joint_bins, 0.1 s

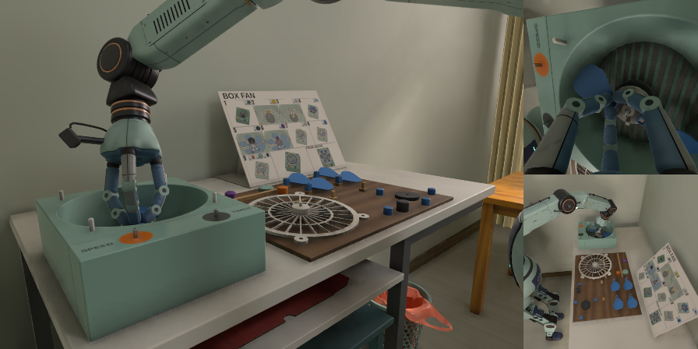R joints -31 67 46 19 77 52, 477 404 78, -40 19 -90, 79 -43 -44, 5, tips 0 -6 145, 11 6 145, -12 6 146. Torso joints 305. Base. Camera -43 586 255, 75 -62 -22, -64 -77 -2

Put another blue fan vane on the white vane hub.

128 128 128 128 128 128 7 128 124 129 134 130 130 122 131 130 128 128 128 128
